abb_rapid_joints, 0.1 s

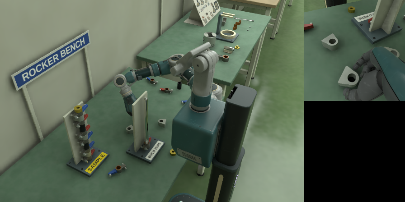R joints 84 43 -97 85 118 -101 -77, 434 -192 767, -28 -39 -88, -64 76 -13, 29, tips 15 17 124, 15 77 125, 6 44 74, -10 40 66, -22 39 59. Torso joints 543. Base. Camera -214 827 1825, 39 -68 -63, -87 -50 0
MoveAbsJ [83.7,43.0,-97.1,84.9,118.2,-100.6,-76.9], vmax, fine, tool0;
g_MoveTo 29.0;
Set_thumb [15.0,16.6,124.4];
Set_index [14.7,77.2,125.5];
Set_middle [6.3,43.9,74.3];
Set_ring [-9.9,40.4,65.9];
Set_little [-21.6,39.4,59.3];
Set_torso [543.1];
Set_base [0.0,0.0,0.0];

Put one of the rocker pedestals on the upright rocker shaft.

MoveAbsJ [83.2,43.0,-97.2,85.0,117.4,-100.0,-76.9], vmax, fine, tool0;
g_MoveTo 29.5;
Set_thumb [15.1,15.8,124.4];
Set_index [14.7,77.0,125.5];
Set_middle [6.3,44.0,73.6];
Set_ring [-9.9,40.4,66.0];
Set_little [-21.5,38.8,59.1];
